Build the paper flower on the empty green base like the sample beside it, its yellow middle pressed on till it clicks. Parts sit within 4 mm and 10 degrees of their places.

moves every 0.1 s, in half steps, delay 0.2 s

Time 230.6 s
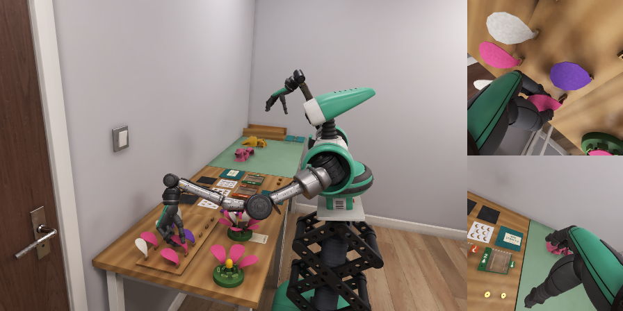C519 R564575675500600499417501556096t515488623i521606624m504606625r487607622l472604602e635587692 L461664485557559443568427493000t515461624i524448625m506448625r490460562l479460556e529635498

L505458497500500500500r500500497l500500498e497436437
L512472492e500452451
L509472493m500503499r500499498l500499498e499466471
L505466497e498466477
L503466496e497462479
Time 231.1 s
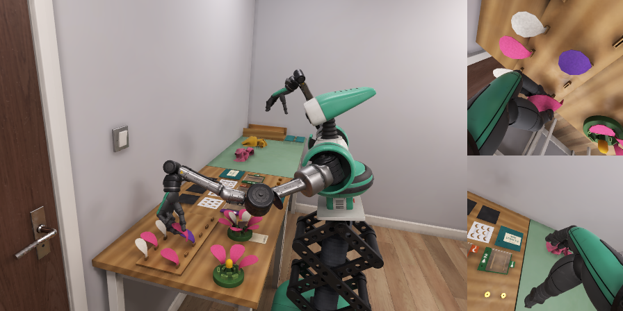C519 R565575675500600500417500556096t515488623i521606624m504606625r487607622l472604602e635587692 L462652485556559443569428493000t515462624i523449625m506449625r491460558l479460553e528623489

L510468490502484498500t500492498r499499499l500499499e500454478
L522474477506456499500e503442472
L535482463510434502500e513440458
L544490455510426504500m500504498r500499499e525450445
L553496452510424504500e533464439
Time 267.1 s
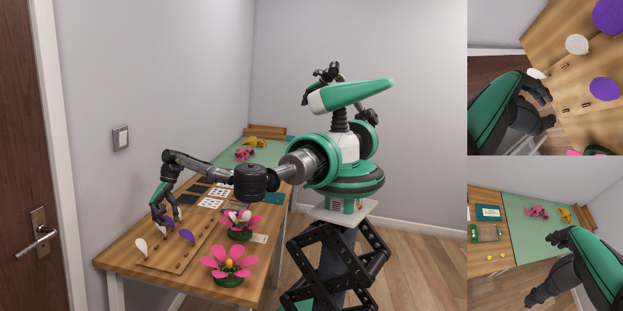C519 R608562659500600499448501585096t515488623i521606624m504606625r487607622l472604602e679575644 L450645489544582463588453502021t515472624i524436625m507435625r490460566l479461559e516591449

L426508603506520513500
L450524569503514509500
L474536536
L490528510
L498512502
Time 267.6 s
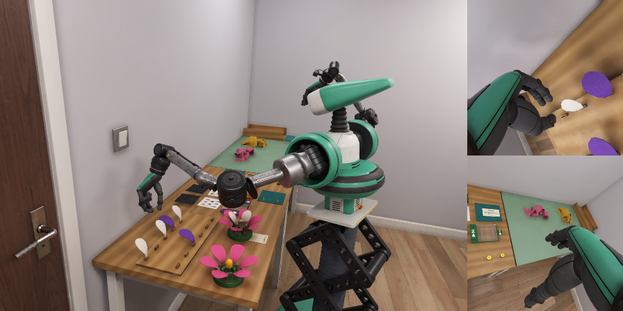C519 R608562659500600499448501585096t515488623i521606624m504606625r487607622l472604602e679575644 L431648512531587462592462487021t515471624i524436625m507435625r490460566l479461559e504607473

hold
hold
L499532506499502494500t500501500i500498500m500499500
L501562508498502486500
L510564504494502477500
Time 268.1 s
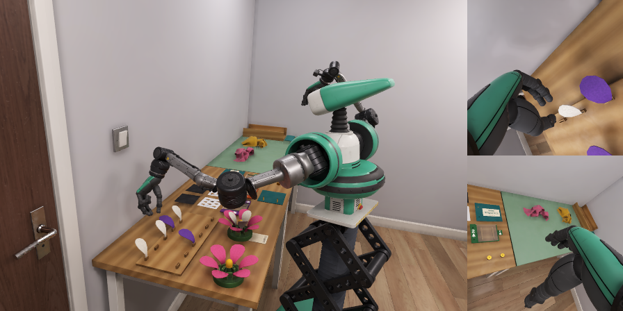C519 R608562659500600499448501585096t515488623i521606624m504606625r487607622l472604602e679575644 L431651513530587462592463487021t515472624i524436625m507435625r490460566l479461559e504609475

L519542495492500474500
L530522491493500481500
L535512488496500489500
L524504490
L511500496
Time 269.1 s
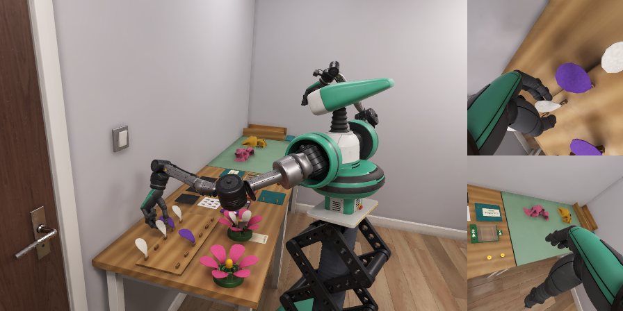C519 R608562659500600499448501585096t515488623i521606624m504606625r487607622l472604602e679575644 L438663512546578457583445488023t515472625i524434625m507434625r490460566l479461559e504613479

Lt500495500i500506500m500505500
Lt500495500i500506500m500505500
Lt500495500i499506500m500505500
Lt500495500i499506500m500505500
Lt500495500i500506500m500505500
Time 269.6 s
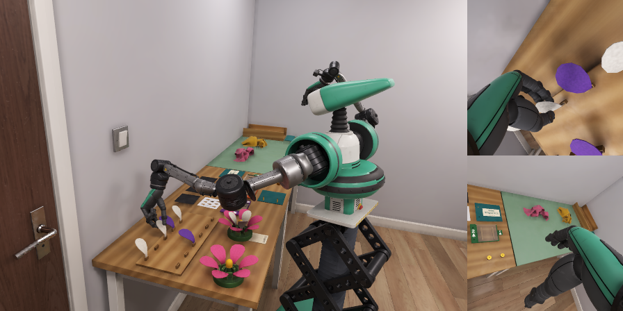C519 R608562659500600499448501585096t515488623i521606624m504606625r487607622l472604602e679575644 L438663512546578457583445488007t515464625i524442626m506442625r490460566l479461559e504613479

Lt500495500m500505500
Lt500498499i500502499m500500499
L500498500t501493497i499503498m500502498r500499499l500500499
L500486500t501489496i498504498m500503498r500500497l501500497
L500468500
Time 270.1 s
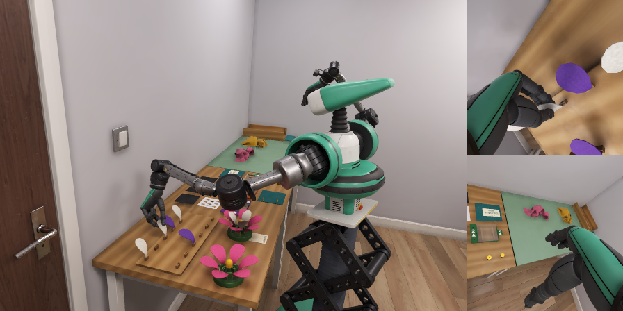C519 R608562659500600499448501585096t515488623i521606624m504606625r487607622l472604602e679575644 L438663512545578457583445488000t515461625i524448626m506445625r490460566l479461559e504613479

L500448498t501491497r500500497l501499497
L502434498t501492497i499505498m500504498r500500497l501500497
L507414495r500500497l500500498
L517406485502502498500r500500497l500500498
L544428455509504495500e519466426
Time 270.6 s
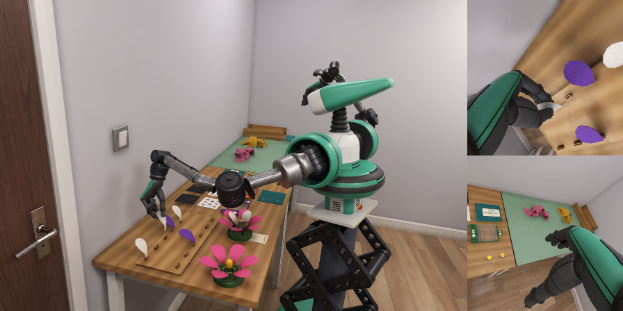C519 R608562659500600499448501585096t515488623i521606624m504606625r487607622l472604602e679575644 L438651511545578457583445488000t515459624i524447626m506446625r490460561l480461555e503610478

L576464426514506492500r500499497l500499498e545454376
L590488410515508492500
L592496414515508492500
L591498418516508491500r499499499l500499499e591348396
L595498417516508489500e602346424
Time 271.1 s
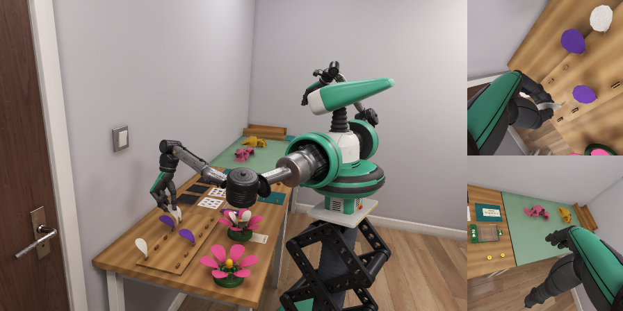C519 R608562659500600499448501585096t515488623i521606624m504606625r487607622l472604602e679575644 L453639497545580462580444479000t515459624i524448625m507446625r491459557l479460552e511599457

L598500411518506489500
L599502407518506487500r500499499l500499499
L597506405518506487500
L595512407516506487500
L577530426512506490500
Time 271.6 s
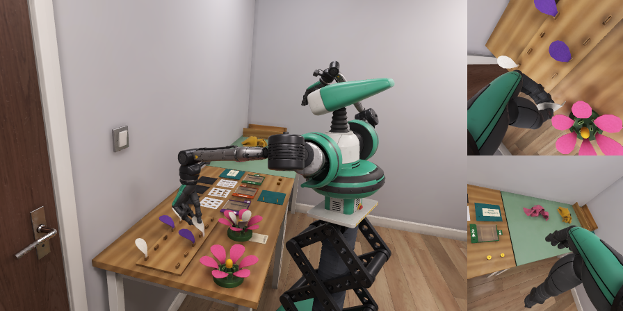C519 R608562659500600499448501585096t515488623i521606624m504606625r487607622l472604602e679575644 L478639475550581469573442465000t515459624i524448625m507446625r490458556l478459551e537565438

L548556453507504493500
L522570479
L505566493
L500544498
L500520498
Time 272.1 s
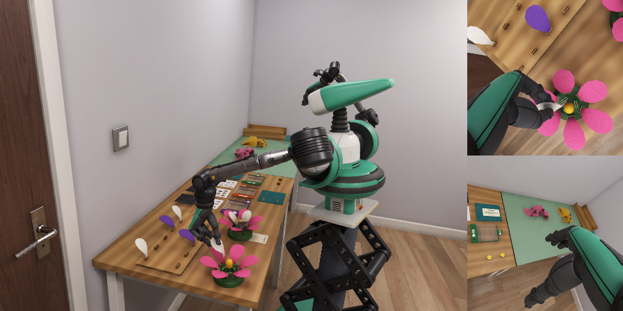C519 R608562659500600499448501585096t515488623i521606624m504606625r487607622l472604602e679575644 L493651462554580473568440458000t515459624i524448625m507446625r490458556l478458551e552560434

L502504500
hold
hold
L502506498503500505500
L509516497504502511500
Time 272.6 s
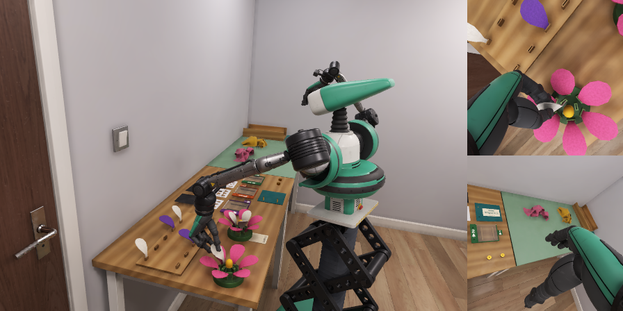C519 R608562659500600499448501585096t515488623i521606624m504606625r487607622l472604602e679575644 L493655462554580473568440458000t515459624i524448625m507446625r490458556l478458551e550561434

L511520498504502513500
L506514499
L502508498
L500506498
L499504496
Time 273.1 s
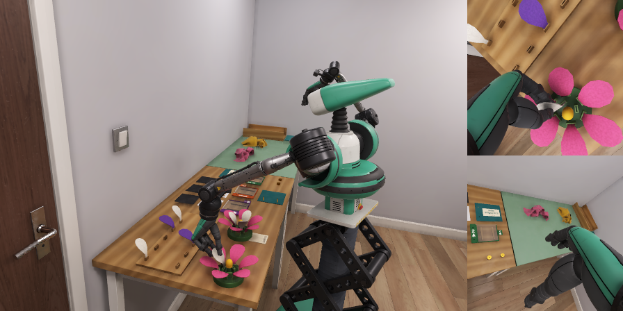C519 R608562659500600499448501585096t515488623i521606624m504606625r487607622l472604602e679575644 L494659462548584475572446456000t515459624i524448625m507446625r490458556l478458551e553560434

L499502496498502502500
L502502500489500506500
L506502511478500510500
L510506522469500515500
L512512526465500516500t503491497i500503499m499504498r500499500
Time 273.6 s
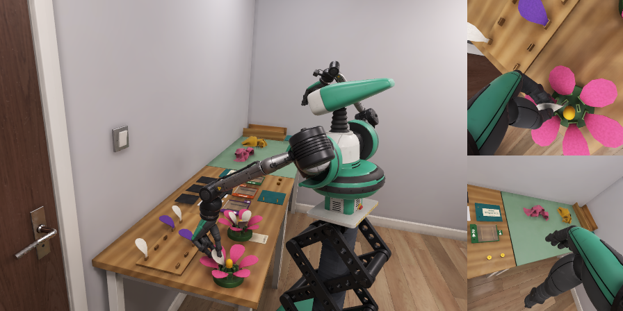C519 R608562659500600499448501585096t515488623i521606624m504606625r487607622l472604602e679575644 L494659461546584470573446459000t515460624i523448625m507446625r490458556l478458551e552560434

L508512522471500513500
hold
hold
hold
hold
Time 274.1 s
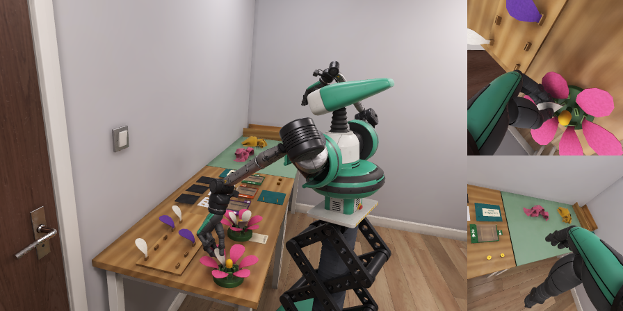C519 R608562659500600499448501585096t515488623i521606624m504606625r487607622l472604602e679575644 L496661465538579453578445471000t516460624i525447625m506446625r490457556l478458551e546556438

hold
Lt501494498i499503499m500503499
Lt500498500i500501500m500501500
Lt500501500i500499500m500499500
Lt500501500i500499500m500498500
Lt500502500i500498500m500498500
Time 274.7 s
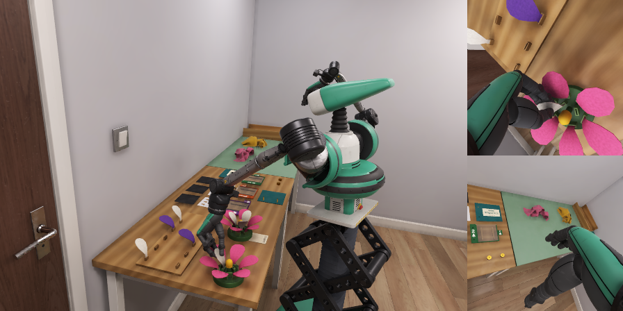C519 R608562659500600499448501585096t515488623i521606624m504606625r487607622l472604602e679575644 L496661465538580453578445471000t516460624i525447626m506446625r490457556l478458551e547556438

Lt500502500i500497500m500497500
Lt500506500i500492500m500494500r500501502l500501501
Lm500496500r500500504l500502504
Li499495500m500497500r500501503l500501503
Lr500502506l501501505
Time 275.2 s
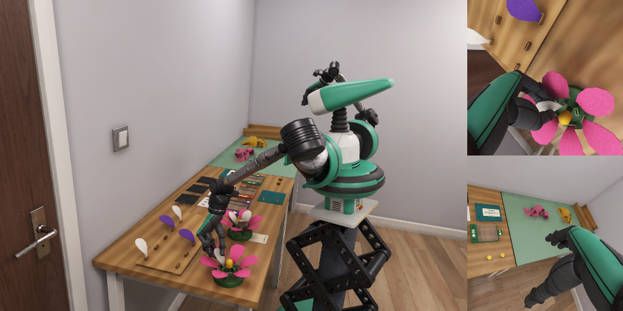C519 R608562659500600499448501585096t515488623i521606624m504606625r487607622l472604602e679575644 L496661465538580453578445471006t515463624i525443626m506441625r490457556l478458551e547556438

L498498502498498502500t500501500r500502505
L482490509495492503500r500501505l500500503
L467482517495488505500r500500502l500500502
L458476519498492510500r500500502l500500502
L463468516504496515500e507506493
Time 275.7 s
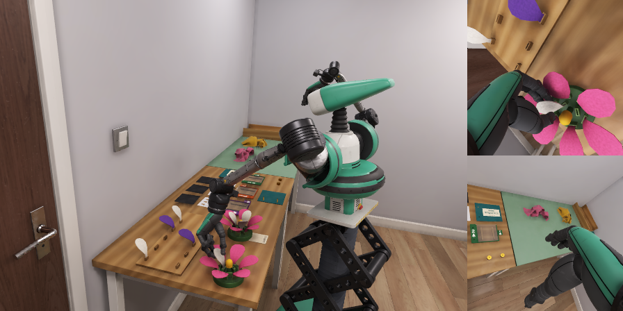C519 R608562659500600499448501585096t515488623i521606624m504606625r487607622l472604602e679575644 L494661466539579453579445473014t515467624i524438626m506439625r490460564l479460557e546556438

L470442511506500513500
L470424507506500511500
L437440512503496509500l501501501
L399472519501492506500
L374494523501492504500
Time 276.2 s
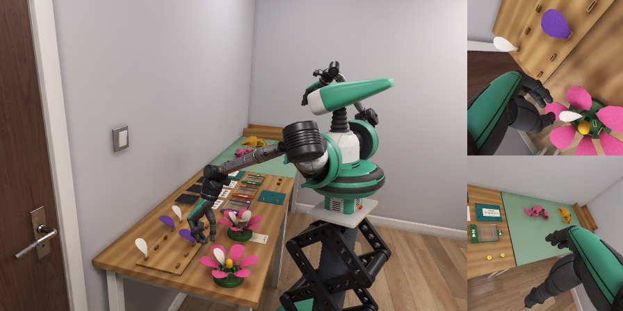C519 R608562659500600499448501585096t515488623i521606624m504606625r487607622l472604602e679575644 L485649469532584456585454475014t515468624i524438626m506439625r490460566l478460559e548556437

L370500525501494504500
L372500525501494506500
L374498525501492506500
L372498523501492508500
L374502523501492508500
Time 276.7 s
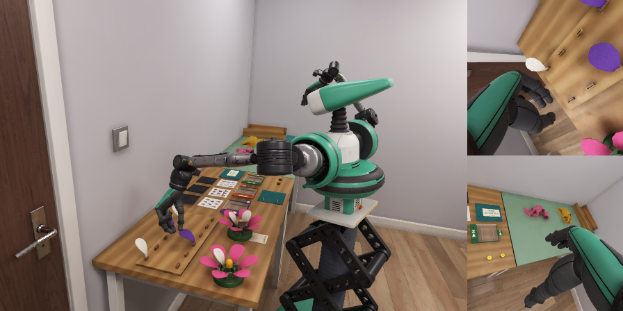C519 R608562659500600499448501585096t515488623i521606624m504606625r487607622l472604602e679575644 L455645475531586459589458480014t515468624i524438626m506439625r490460566l479461560e528572441

L383506521501494506500e430618590
L401512520499494504500
L435520515
L470528509
L490520500
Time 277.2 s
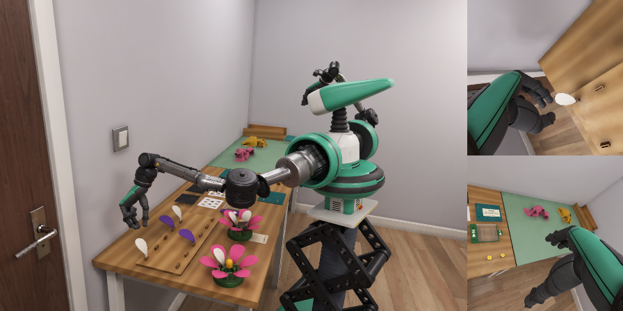C519 R608562659500600499448501585096t515488623i521606624m504606625r487607622l472604602e679575644 L425646480531588463591462486014t515468624i524438626m506439625r490460566l479461560e509601460

hold
hold
hold
L498532502497502495500t500504500i500497500m500497500
L498564502494504487500t500505500i500496500m500495500
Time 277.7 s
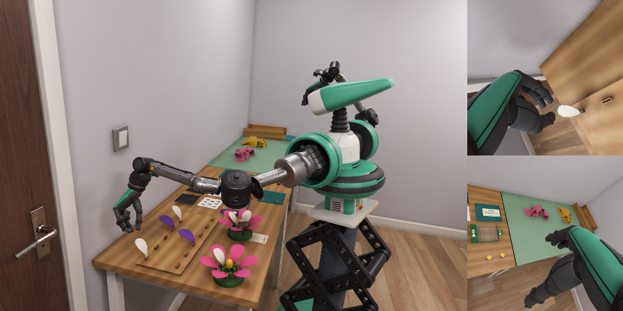C519 R608562659500600499448501585096t515488623i521606624m504606625r487607622l472604602e679575644 L421650481530588462592463487014t515468624i524438626m506439625r490460566l479461560e507604465

L506566499492502476500
L517542495491500472500
L530522491493500481500
L535512488496500489500
R502498498 L526504488
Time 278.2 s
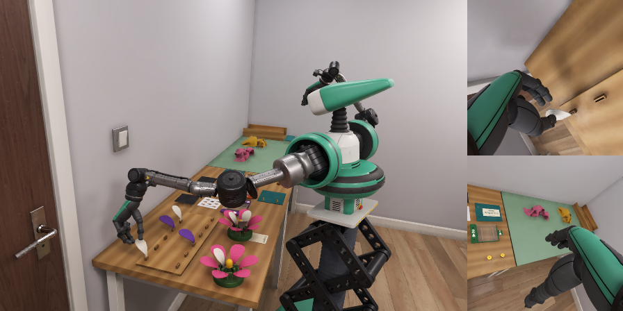C519 R608562659500600499448501585096t515488623i521606624m504606625r487607622l472604602e679575644 L423661480542580458585449488023t515472624i524434626m506434625r490460566l479461560e504607474

hold
hold
hold
hold
hold
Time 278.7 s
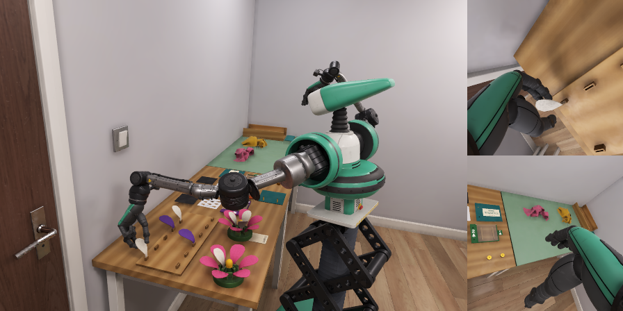C519 R608562659500600499448501585096t515488623i521606624m504606625r487607622l472604602e679575644 L428663479546578456583445489023t515472624i524434626m506434625r490460566l479461560e505608471

Lt500495500i500506500m500504500
hold
Lt500495500i500506500m500504500
Lt500496500i500506500m500504500
Lt500496500i500506500m500504500
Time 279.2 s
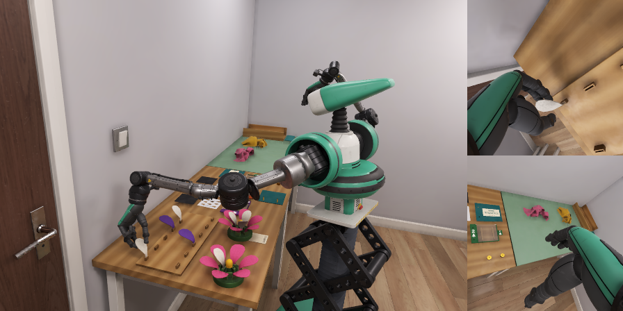C519 R608562659500600499448501585096t515488623i521606624m504606625r487607622l472604602e679575644 L428663479546578456583445489016t515469624i524438626m506436625r490460566l479461560e505608471

Lt500496500i500507499m500505500
Lt500496500i500506499m500505500
Lt499496500m500505500
Lt499495500i500502500m500505500
Lt499500500i499500500m500505500
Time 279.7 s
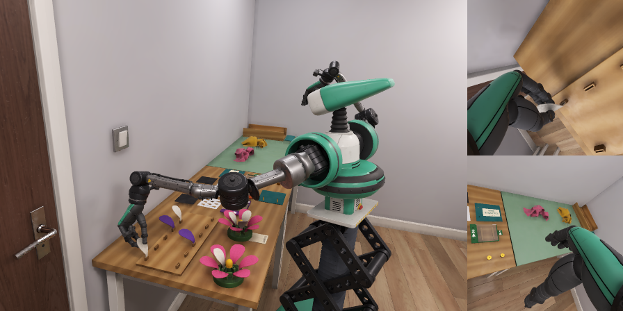C519 R608562659500600499448501585096t515488623i521606624m504606625r487607622l472604602e679575644 L428663479546578456583445489003t516463624i524448625m506443625r490460566l479461560e505608471

Lt501496498i499501499m500501499
Lt501492497i499504499m500502498r500500497l500500498
Lt501490497i499504499
Lr500500497l501500497
L500490500i499504498m500504498r500500497l501499497
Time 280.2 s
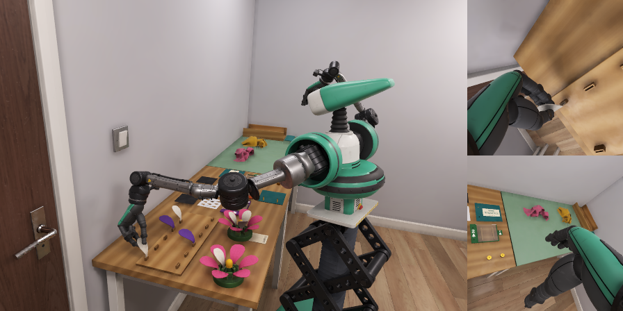C519 R608562659500600499448501585096t515488623i521606624m504606625r487607622l472604602e679575644 L428663479546578456583445489000t515461624i523448625m506446625r490460566l479461559e505608471

L500476500r500500497
L500458500r500500497l500500498
L500440500r500500497l500500498
L506420499
L515404496r500499497l500499498
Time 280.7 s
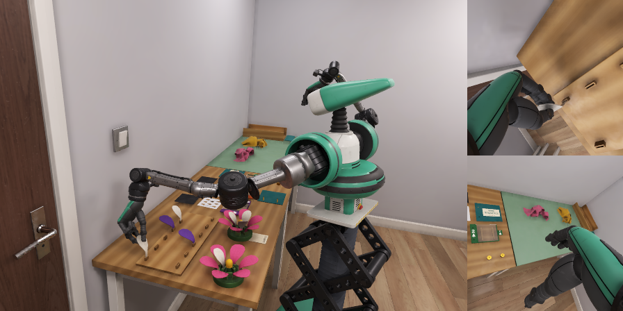C519 R608562659500600499448501585096t515488623i521606624m504606625r487607622l472604602e679575644 L428659479546578456583445489000t515460624i524449625m507446625r490460561l479460555e505607470

L543412487
L585440476500500500500
L615468469r499499499l500499499
L625482470e587366391
L612490476e581372427
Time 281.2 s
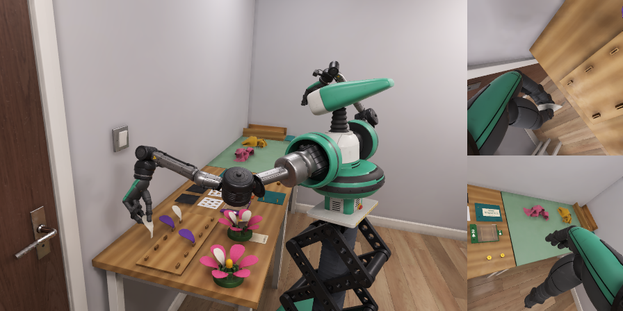C519 R608562659500600499448501585096t515488623i521606624m504606625r487607622l472604602e679575644 L436639476545578456583446489000t515460624i524449625m507446625r491459557l479460552e510599459

L590496481t501492497r500499499l500499499e568402457
L557498489e544444477
L525502494
hold
hold
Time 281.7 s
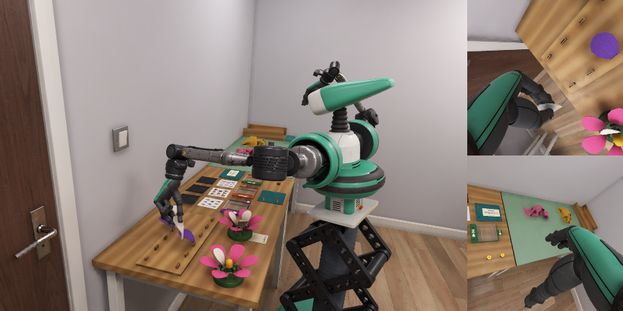C519 R608562659500600499448501585096t515488623i521606624m504606625r487607622l472604602e679575644 L461636471545578456583446488000t515460624i524449625m507446625r490458556l478458551e528573441

hold
hold
B500499501
B503496508
B507489523
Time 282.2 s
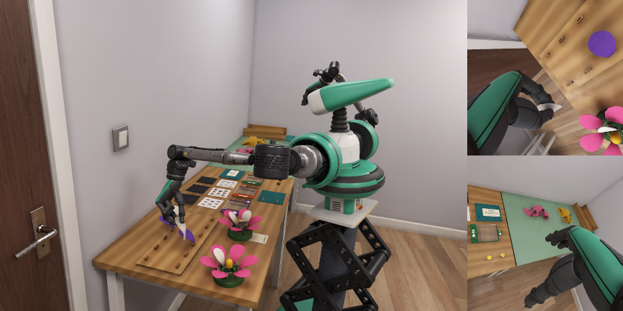C519 R608562659500600499448501585096t515488623i521606624m504606625r487607622l472604602e679575644 L462636471545578457583445489000t515460624i524449625m507446625r490458556l478458551e529572441

B513482540
B517476555
B521472565
B523468571
Lt502492498r500499500 B524468573
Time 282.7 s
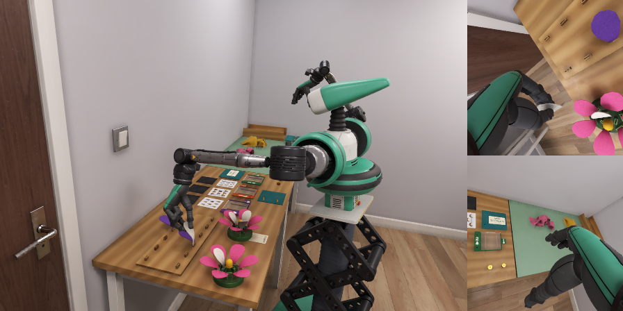C519 R593562666500600499438500578096t515488623i521606624m504606625r487607622l472604602e668575658 L472636462551578463584445499000t515460624i524449625m507446625r490458556l478458551e539572441

B523470570
B521473563
B517477552
B511484537
B506492520
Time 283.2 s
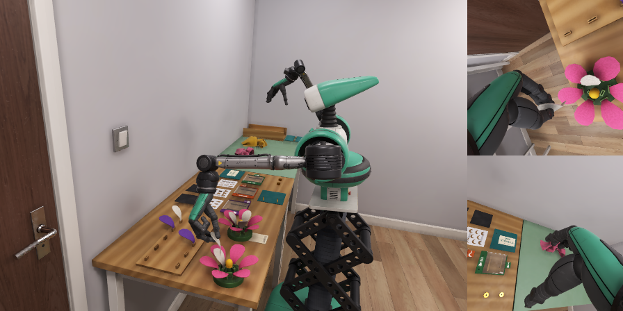C519 R562562677500600499421501561096t515488623i521606624m504606625r487607622l472604602e636575687 L493636449558578476581445519000t516460624i524448625m507446625r490457556l478458551e565572444

R505496493502500500500
hold
R501498496
hold
hold
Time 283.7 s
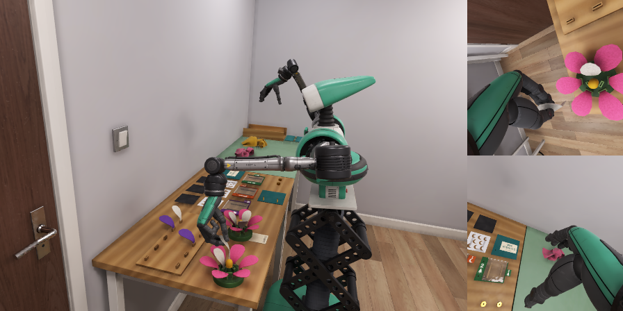C519 R555562677500600500418501557096t515488623i521606624m504606625r487607622l472604602e626575693 L498636446559578479580445523000t516460624i524448625m507446625r490457556l478458551e571572446

L504500511502522500500
L509502516506544499500
L514502523510562500500
L516500527512570498500
L515500529511576496500
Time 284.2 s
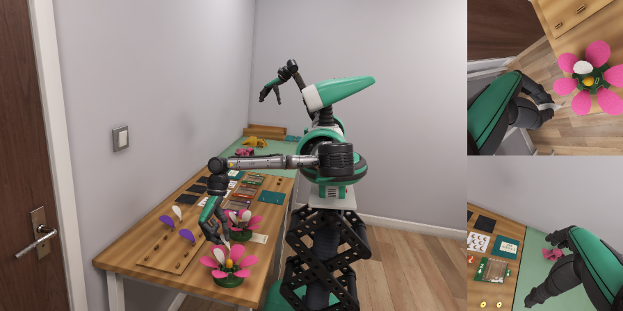C519 R555562678500600500418501557096t515488623i521606624m504606625r487607622l472604602e626575693 L499637448554578469583445506000t516460624i524448625m507446625r490457556l478458551e573570446

L515502529511578496500
L518504527511578494500
L518502525510576491500
L518502525508576489500
L518502525506578489500
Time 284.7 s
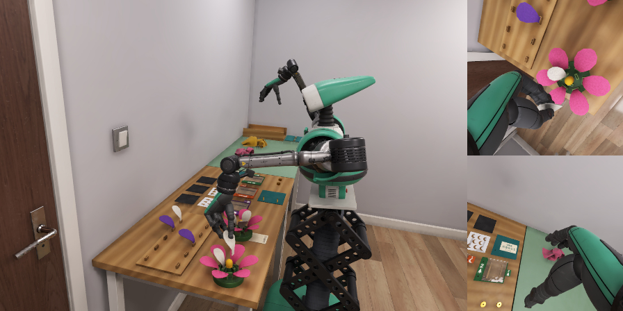C519 R555562678500600500418501557096t515488623i521606624m504606625r487607622l472604602e626575693 L502637455528581448564444448000t516460624i524448625m507446625r490457556l478458551e581567446

L518502525504578489500
L516502523504578489500
L516504523502576488500
L516504523500576488500
L516504523498578488500
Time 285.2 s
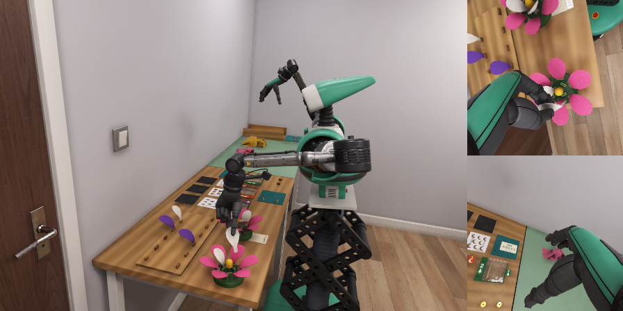C519 R555562678500600500418501557096t515488623i521606624m504606625r487607622l472604602e626575693 L506638461497582442511443419000t516460624i524448625m507446625r490457556l478458551e584567446

L515504521496578489500
L515506517493578491500
L514506515493576491500
L512508512491576490500
L512514512491572492500
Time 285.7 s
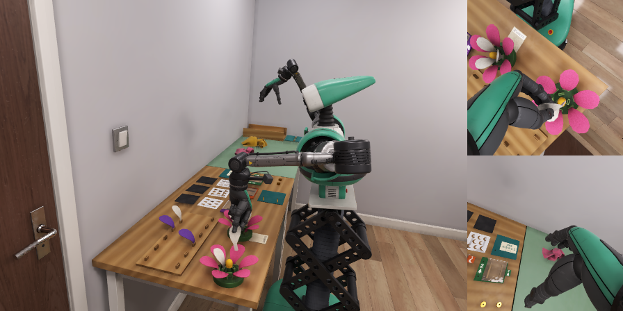C519 R555562678500600500418501557096t515488623i521606624m504606625r487607622l472604602e626575693 L508639467466581452452442435000t516460624i524448625m507446625r490457556l478458551e584568446

L511538516495550495500
L511560518498524498500e486512498
L506568511498508500500e480516497
L503558505e482514497
L502534500
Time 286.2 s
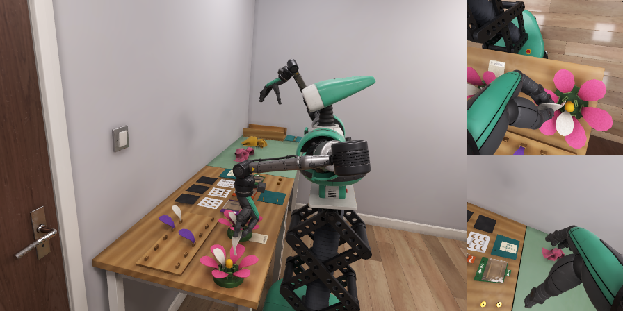C519 R555562678500600500418501557096t515488623i521606624m504606625r487607622l472604602e626575693 L511649471452581466427442465000t516460624i524448625m507446625r490457556l478458551e583568446

L500512500
hold
hold
Li499505498m499503499
L500500500
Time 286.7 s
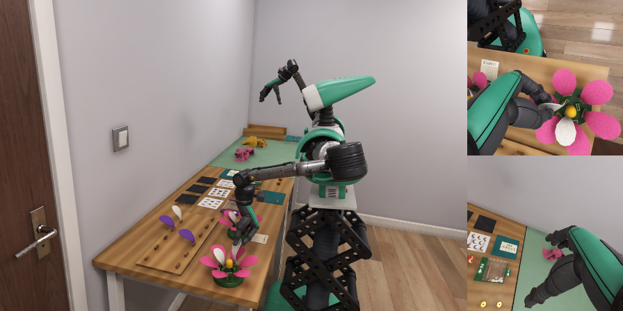C519 R555562678500600500418501557096t515488623i521606624m504606625r487607622l472604602e626575693 L511655471452581466427441465000t516460624i524448625m507446625r490457556l478458551e580570445

hold
L500500498
hold
hold
hold
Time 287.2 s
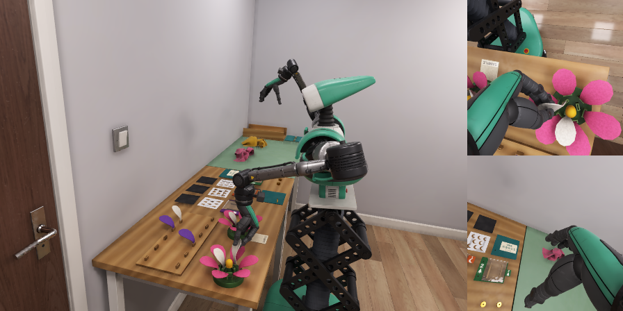C519 R555562678500600500418501557096t515488623i521606624m504606625r487607622l472604602e626575693 L511655471452581466427441465000t516460624i524449625m506446625r490457556l478458551e581570445

L501512494507496505500
L500522490513494508500
L497520491509496508500
L498512498504498503500
L498508502
L498504502
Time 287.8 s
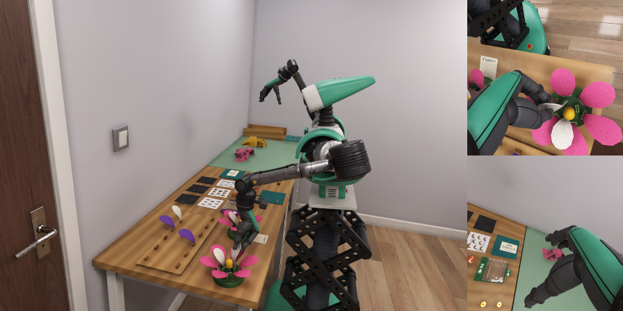C519 R555562678500600500418501557096t515488623i521606624m504606625r487607622l472604602e626575693 L510658470449580469430440460000t516460624i524449625m506446625r490457556l478458551e583569445

L496502501502500502500
L498502502505500505500
L505504497515500509500
L510504488524500514500
L516508478531500521500
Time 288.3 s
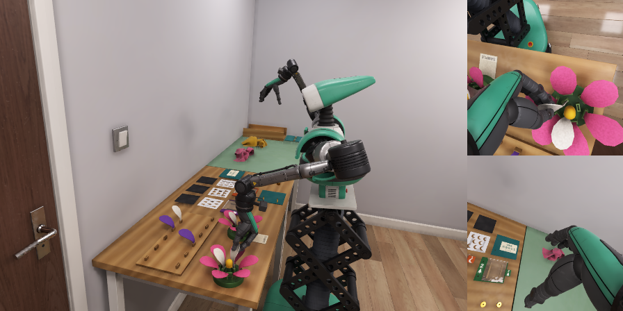C519 R555562678500600500418501557096t515488623i521606624m504606625r487607622l472604602e626575693 L510659470448580470432440459000t515460624i524449625m506446625r490457556l478458551e583570445

L516510476532500524500
L511508484522500516500
hold
hold
L498500500
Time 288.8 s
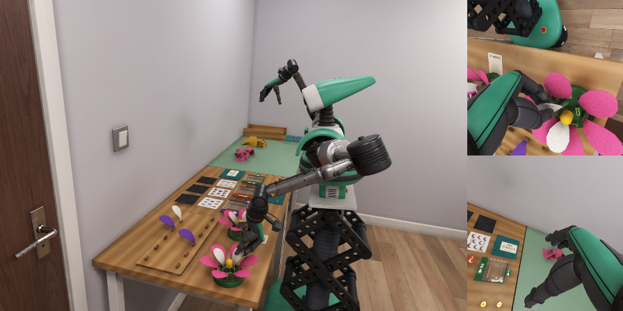C519 R555562677500600500418500557096t515488623i521606624m504606625r487607622l472604602e626575693 L512661467436575487441441445000t515460624i524449625m506446625r490457556l478458551e596566447

Lt501494498i499504499m500502499
Lt500498500i500501500m500501500
Lt500501500i500499500m500499500
Lt500501500
Lt500502500i500498500m500498500
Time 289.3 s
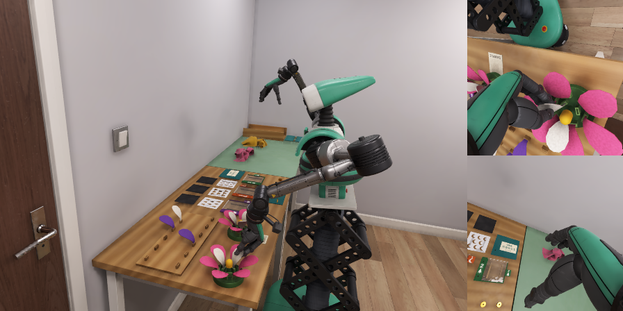C519 R555562678500600500418501557096t515488623i521606624m504606625r487607622l472604602e626575693 L512661466436575488441441445000t515461625i524449625m506446625r490457556l478458551e596566447

Lt500502500i500497500m500497500
Lt500505500i500493500m500494500r500501501l500501501
Li500492500r500500503l500500503
Lr500501504l500501504
Lt500502500m500498500r500502507l501503504
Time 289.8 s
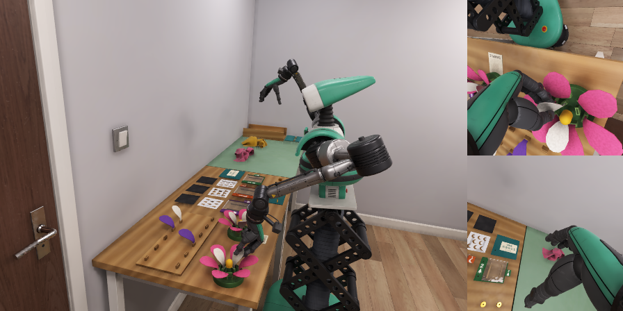C519 R555562678500600500418501557096t515488623i521606624m504606625r487607622l472604602e626575693 L512661466436576488441441445006t515464625i524445625m506442625r490457556l478458551e596566447

Lm500498500l501502505
Lr500501504
L502500502m500497501r500500502l500500502
L513492508503498496500r500500502l500500502
L524484514508494491500m501497501
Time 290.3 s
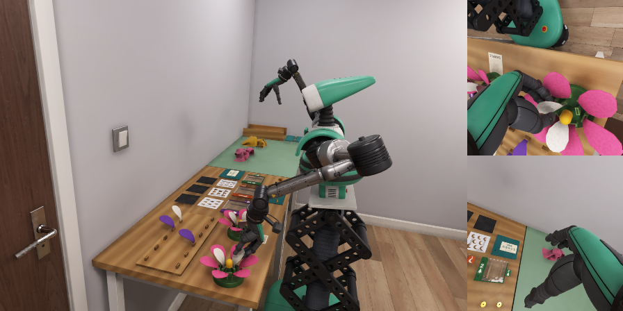C519 R555562678500600500418501557096t515488623i521606624m504606625r487607622l472604602e626575693 L512661466436576488441441445013t515468625i524439625m506440625r490460564l479461558e596566447

L531476519510494488500
L531468523511498486500m500501500
L514444523508496487500
L490426525508488491500
L454442547505464495500
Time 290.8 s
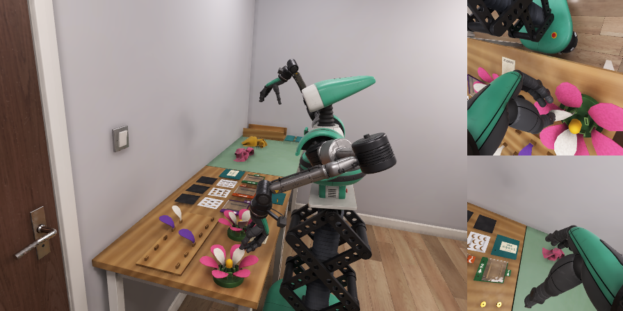C519 R555562678500600500418501557096t515488623i521606624m504606625r487607622l472604602e626575693 L518657471442581491438449440015t515468625i524439625m507437626r490460566l478461560e600565448

L424472574503438496500
L405494591503424496500
L400498597504422499500
L400498599504422501500
L400498599504422503500
